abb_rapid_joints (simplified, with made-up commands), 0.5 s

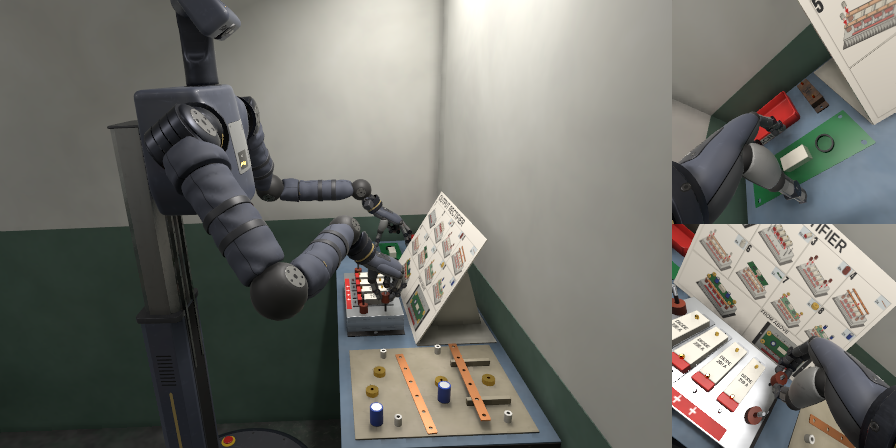R joints 37 32 -74 112 12 -70 68, 453 -34 944, -1 10 -99, 98 21 1, 13, tips 15 32 124, 24 60 125, 6 60 125, -10 43 56, -22 42 51. L joints 2 39 -2 88 38 -52 2, 515 433 898, 0 0 -100, -100 -3 0, 94, tips 15 8 124, 24 -101 125, 6 -101 125, -10 -40 66, -22 -39 60. Torso joints 867. Base. Camera 369 -1039 1475, -3 95 -32, 100 2 -4
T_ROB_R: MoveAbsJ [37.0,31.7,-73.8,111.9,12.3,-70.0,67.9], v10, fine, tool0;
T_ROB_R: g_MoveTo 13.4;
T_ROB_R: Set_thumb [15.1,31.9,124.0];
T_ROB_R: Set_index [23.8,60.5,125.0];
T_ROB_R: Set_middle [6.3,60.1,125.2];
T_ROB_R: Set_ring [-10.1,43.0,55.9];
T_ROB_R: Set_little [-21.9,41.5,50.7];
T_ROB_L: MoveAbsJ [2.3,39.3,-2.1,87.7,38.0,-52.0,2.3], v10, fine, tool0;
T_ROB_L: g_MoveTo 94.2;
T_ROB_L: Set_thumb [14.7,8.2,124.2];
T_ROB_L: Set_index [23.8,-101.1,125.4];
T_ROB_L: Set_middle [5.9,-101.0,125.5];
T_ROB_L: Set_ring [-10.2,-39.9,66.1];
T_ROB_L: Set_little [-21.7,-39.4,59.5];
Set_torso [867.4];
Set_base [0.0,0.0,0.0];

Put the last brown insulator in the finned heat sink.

T_ROB_R: MoveAbsJ [34.8,30.9,-74.5,107.8,9.5,-66.0,68.3], v60, fine, tool0;
T_ROB_R: g_MoveTo 0.5;
T_ROB_R: Set_thumb [16.3,44.8,120.1];
T_ROB_R: Set_index [22.5,53.6,122.8];
T_ROB_R: Set_middle [6.0,53.3,122.3];
T_ROB_R: Set_ring [-10.3,43.3,55.8];
T_ROB_R: Set_little [-21.1,40.7,51.4];
T_ROB_L: Set_thumb [14.6,8.2,124.3];
T_ROB_L: Set_index [23.8,-101.0,125.4];
T_ROB_L: Set_middle [5.8,-101.7,125.5];
T_ROB_L: Set_ring [-10.3,-40.2,65.5];
T_ROB_L: Set_little [-21.2,-39.5,59.3];
